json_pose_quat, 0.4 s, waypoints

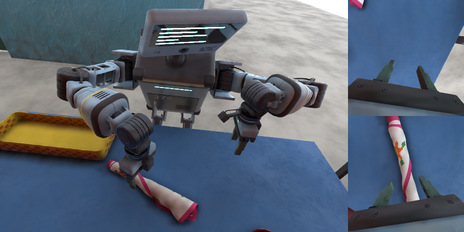R 571 -64 68, 0 1 -100, -90 43 0, 70. L 439 255 124, 1 -1 -100, -100 0 -2, 60. Base. Camera 887 40 608, -76 -3 -65, -9 99 6
{"right": {"position": [0.571, -0.064, 0.068], "rotation": [0.003, -0.535, 0.845, 0.003], "gripper": 0.070}, "left": {"position": [0.439, 0.255, 0.124], "rotation": [0.002, -0.707, 0.707, -0.008], "gripper": 0.060}, "base": [0.000, 0.000, 0.000]}

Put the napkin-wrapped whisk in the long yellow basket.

{"right": {"position": [0.572, -0.064, 0.066], "rotation": [0.002, -0.535, 0.845, 0.003]}, "left": {"position": [0.440, 0.254, 0.123], "rotation": [0.001, -0.706, 0.708, -0.005]}}
